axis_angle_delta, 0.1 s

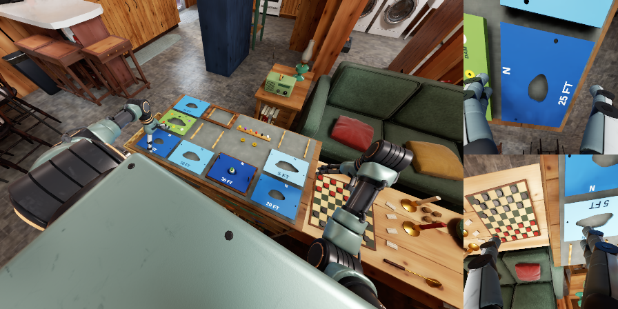R 544 -195 176, 16 0 -99, 0 100 0, 126, tips 0 -75 146, 12 74 147, -12 74 147. L 348 670 56, 0 0 -100, -97 -23 0, 126, tips 0 86 139, 12 -85 139, -12 -85 140. Base. Head 32 58. Camera 111 39 757, 45 28 -85, 53 -85 0

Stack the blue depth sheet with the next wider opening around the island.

right position: 0.0 -0.1 0.0; thumb: 0.0 0.0 0.0; index: 0.0 0.0 0.0; middle: 0.0 0.0 0.0
left position: -0.3 2.1 -0.6; rotation: 0.04 -0.07 -1.00 5.0; index: 0.0 0.1 0.0; middle: 0.0 0.0 0.0
base: 0.0 0.0 0.0
